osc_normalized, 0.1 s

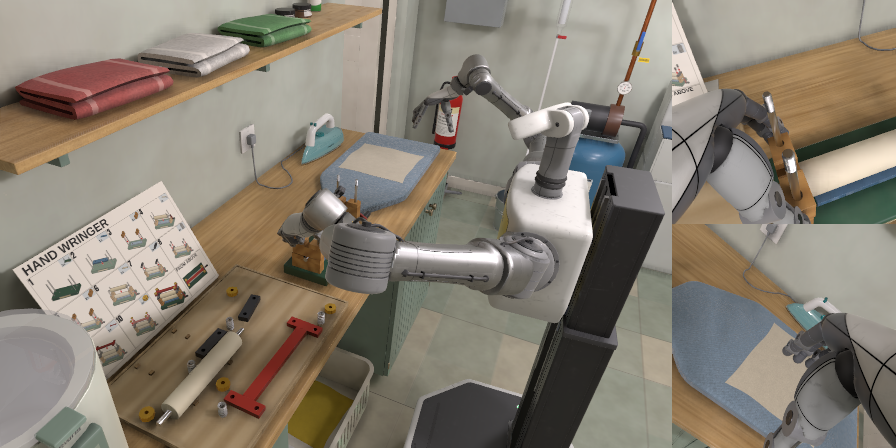R 412 -534 1106, 0 0 -100, 100 0 0, 104, tips 9 -10 133, 25 112 135, 7 113 135, -11 113 131. L 605 105 980, -9 -42 -90, -100 7 7, 84, tips 10 0 134, 25 -100 135, 7 -101 136, -11 -47 60. Base. Camera 164 1111 1747, 28 -79 -54, -93 -35 3

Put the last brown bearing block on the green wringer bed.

[0.000, 0.000, 0.000, 0.000, 0.000, 0.000, -1.00, 0.000, 0.000, 0.000, 0.000, 0.000, 0.000, 0.000, 0.000, 0.000, 0.000, 0.000, 0.000, 0.002, -0.005, 0.029, 0.000, 0.000, 0.000, -0.61, 0.000, 0.000, 0.000, -0.002, -0.007, 0.000, 0.000, -0.007, 0.003, 0.000, 0.000, 0.000, 0.000, 0.000, 0.000]
